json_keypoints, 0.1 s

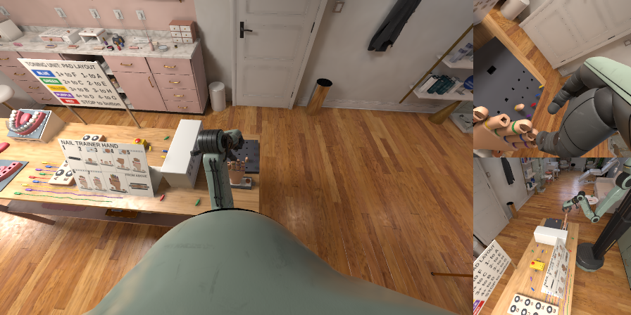R 545 -47 1120, -5 -31 -95, 98 -20 2, 18, tips 20 30 148, 20 82 150, 8 52 89, -14 48 80. Base. Head -6 55. Camera 102 -7 1722, 57 -6 -82, -10 -99 0
{"arm": {"points": [550.2, -10.2, 1233.7, 526.3, -43.1, 1119.3, 563.2, -50.6, 1120.0], "thumb": [19.6, 30.4, 148.2], "index": [20.4, 81.8, 150.0], "middle": [7.6, 52.4, 89.2], "ring": [-13.5, 48.5, 79.5]}, "base": [0.0, 0.0, 0.000], "head": [-0.104, 0.960]}

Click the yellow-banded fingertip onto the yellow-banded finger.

{"arm": {"points": [556.9, -28.7, 1235.7, 538.8, -62.9, 1120.5, 576.2, -64.7, 1121.3], "thumb": [19.5, 30.5, 148.0], "index": [20.0, 82.1, 149.9], "middle": [7.9, 52.6, 89.1], "ring": [-13.6, 48.7, 79.0]}, "base": [0.1, 0.0, 0.000], "head": [-0.106, 0.959]}
